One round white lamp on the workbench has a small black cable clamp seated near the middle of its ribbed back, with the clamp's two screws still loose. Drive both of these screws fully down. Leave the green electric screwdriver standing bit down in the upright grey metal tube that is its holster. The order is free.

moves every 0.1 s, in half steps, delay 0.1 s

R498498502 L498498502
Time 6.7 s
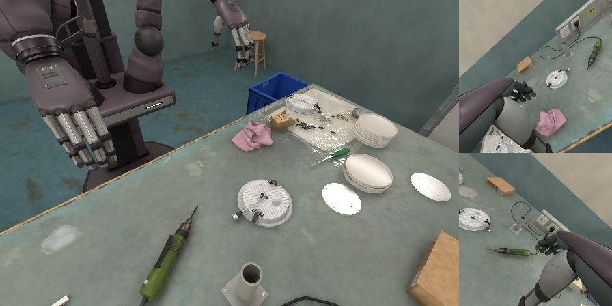C545 R440580333500600500565500424114t515476637i521609641m504609641r487610636l472611618e347507405 L503574429500600500435500576114t515524637i521391641m504391641r487390636l472389618e433507525

Lt508495502i500496499m500499500
Lt538472503i502482494m500491500r500495499l500499500
Lt566435490i503471487m500467495r498482496l497494496
Lt560404465i505461476m500459490r497467489l494487491
Lt516394447i503475482m500455478r496463483l489479483
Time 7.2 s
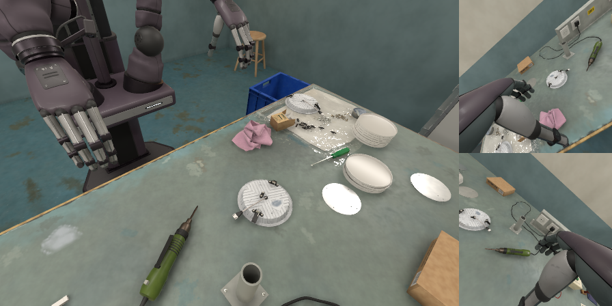C545 R440580333500600500565500424114t515476637i521609641m504609641r487610636l472611618e347507405 L503574429500600500435500576088t583462628i524359627m504359636r486370632l469385616e433507525

Lt482422456i502487490m500475484r497473484l490479481
Lt475458474i501492491m500487489r498486489l494490490
Lt485487493i501496496m500497497r499493493
Lt492502506i502508507m500535522r500512509l499501501
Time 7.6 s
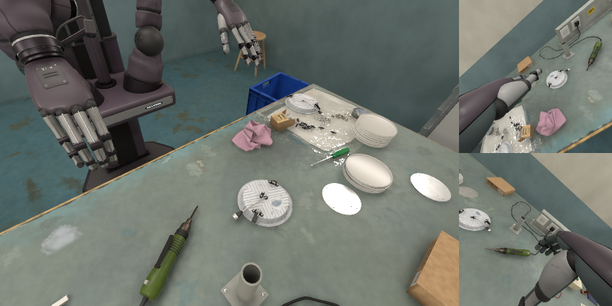C545 R440580333500600500565500424114t515476637i521609641m504609641r487610636l472611618e347507405 L503574429500600500435500576031t567384583i526344613m504333619r483343615l460370603e433507525

Lt491513516i503520517m501605518r504573525l502531516
Lt483521519i502534524m502630466r508623490l511583505
Lt473521515i501527517m501590428r508606437l517596462
Lt479514508m501529435r505549424l514559437
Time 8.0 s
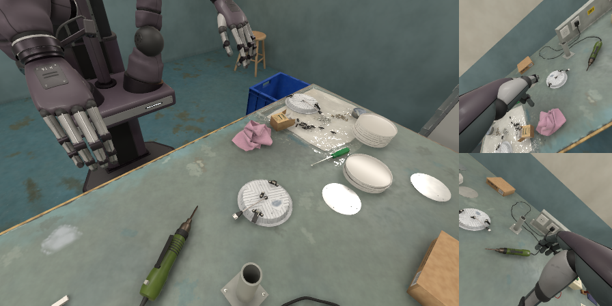C545 R440580333500600500565500424114t515476637i521609641m504609641r487610636l472611618e347507405 L503574430500600500435500576000t551400602i529370634m505460614r488449624l467435619e433507525

Lt490506501i500507503l507514451
Lt499503501m500499491l502498482
Lt500502500i500502501l501499495
hold
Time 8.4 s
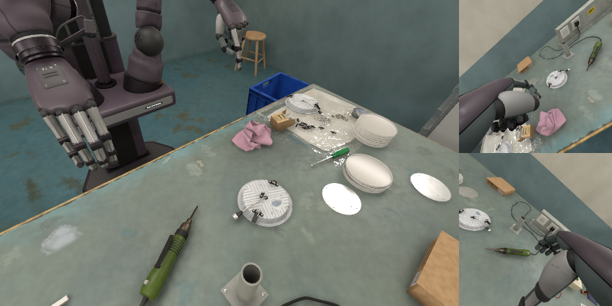C545 R440580333500600500565500424114t515476637i521609641m504609641r487610636l472611618e347507405 L503574429500600500435500576000t535410606i529382640m505469568r492471561l479470558e433507525

Ri501500500r500488501l500497502
Ri502500500m501500500r501451491l498472508
Ri502500500m502500500r502429464l501433494
Rm502500500r504442438l505425459
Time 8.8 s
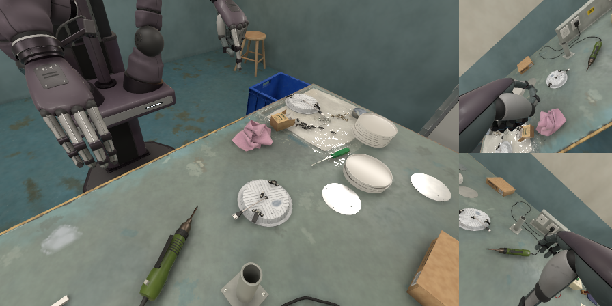C545 R440580333500600500565500424114t515476637i523609641m505609641r488574632l471592625e347507405 L503574429500600500435500576000t535411606i529382640m505469567r492471561l479470557e433507525

Ri501500500r502473452l506455439
Rl504489455
Rr500499492l501503482
Rt500501500i500499500m500499500r500500493l501502495
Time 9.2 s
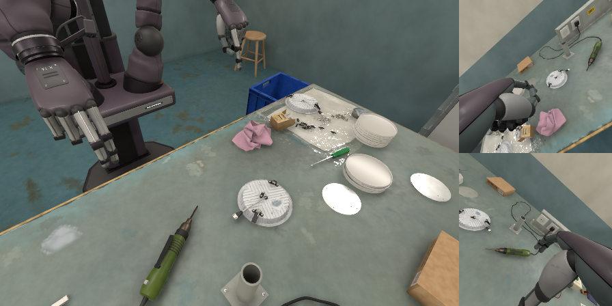C545 R440580333500600500565500424114t515475637i524609641m506609641r491532575l477531565e347507405 L503574429500600500435500576000t535411606i529382640m505469567r492471561l479470557e433507525

R507506492498496498500t500511502i500488500m500488500
R519520479498490498500t500514502
R539540458496480498500t500515502i500489500m500488500
R554556441494472496500i500489500m500488500
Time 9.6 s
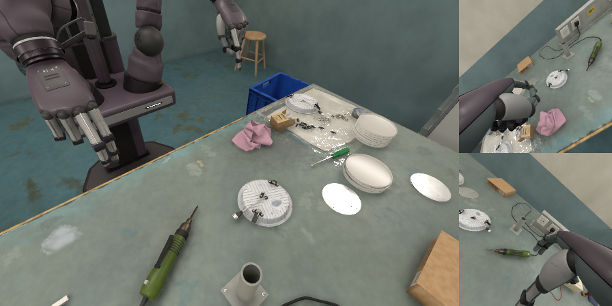C545 R442582331501600499568499426097t515486639i524598641m506598641r491532570l478532563e351508403 L502574430500600500435500576000t535411606i529382640m505469567r492471561l479470557e433507525

R565568430492466493500i500488500m500488500
R567574426492464493500i500489500m500488500
R567580426492464493500t500504498i500490500m500490500
R565584428492466493500t500509499i500495500m500495500
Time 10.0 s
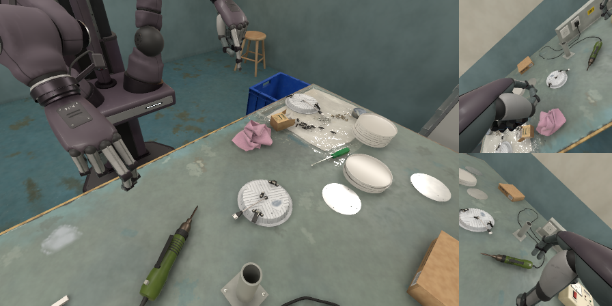C545 R453593319503600496581495441076t515493640i524584641m506583641r491532570l478532563e363514391 L503574429500600500435500576000t535411606i529382640m505469567r492471561l479470557e433507525

R561590432492470493500t500511500i500496500m500497500
R554598437494474494500t500502500i500497499m500497499l500500499
R548606447494478494500t500510500i499491498m500492498r500501498l500500497
R541610455496482494500t500501500i500498500m500499500r500501500l501500500
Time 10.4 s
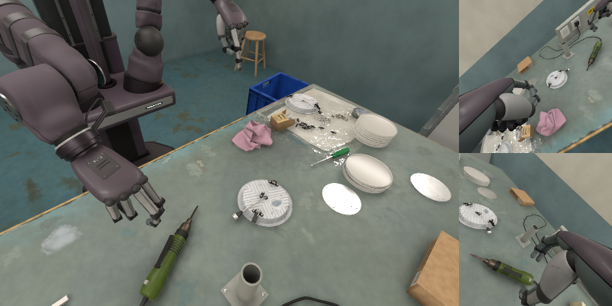C545 R464611306507600493590491458058t515503640i523576640m506576640r491532569l478532562e371527377 L503574429500600500435500576000t535411606i529382640m505469567r492471561l479470557e433507525

R532604464496486496500t500513499i500495500m500495499r500501498l500500499
R526592472496488496500t500498500i501505501m500504501r500500502l500500502
R519570481
R513550487498494498500l500500501
